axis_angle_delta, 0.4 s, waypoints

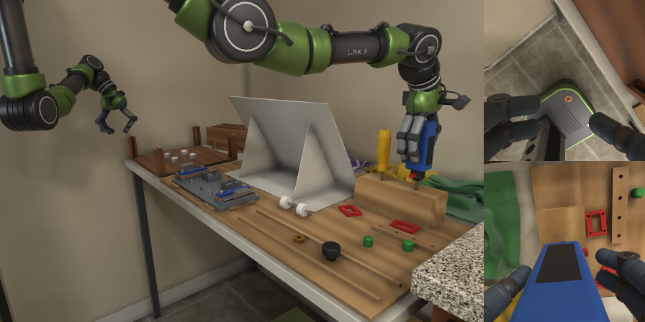R 754 -422 166, -1 -1 -100, -100 -1 1, 60, tips 0 -39 145, 12 38 146, -12 38 147. L 327 422 159, 0 0 -100, 75 -66 0, 40, tips 0 29 129, 12 -28 131, -12 -28 131. Base. Camera 44 -775 366, 54 80 -28, 82 -57 -5

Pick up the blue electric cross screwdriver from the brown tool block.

right position: 0.0 0.0 -1.1; rotation: 0.21 0.28 -0.94 0.5; gripper: 6.0; thumb: 0.0 0.0 0.0; index: 0.0 0.0 0.0
left position: 0.0 0.0 0.0; gripper: 4.0; thumb: 0.0 0.0 0.0; index: 0.0 0.0 0.0; middle: 0.0 0.0 0.0
base: 0.1 0.0 0.0
